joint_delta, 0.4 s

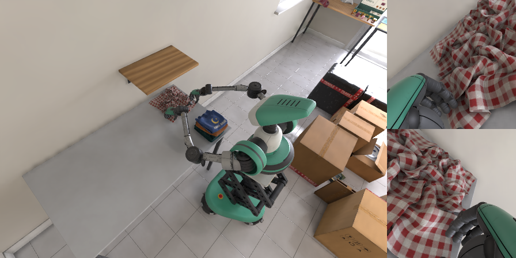R joints 100 26 -98 68 61 -55 54, 714 -106 24, 1 0 -100, 100 1 1, 30, tips 15 25 125, 21 70 125, 4 69 126, -12 70 121, -28 72 109. L joints 74 28 -55 75 37 -70 39, 703 151 27, 1 0 -100, -100 -1 -1, 30, tips 15 -25 124, 21 -70 125, 4 -70 125, -13 -70 121, -28 -72 109. Torso joints 164. Base. Camera 22 849 1225, 33 -49 -80, -73 -67 11

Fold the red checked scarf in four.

R496499500497498503500499t500500500i500500500m500500500r500500500l500501500 L497499499497498505500501t500501500i500500500m500501500r500500500l500500500 B500500500
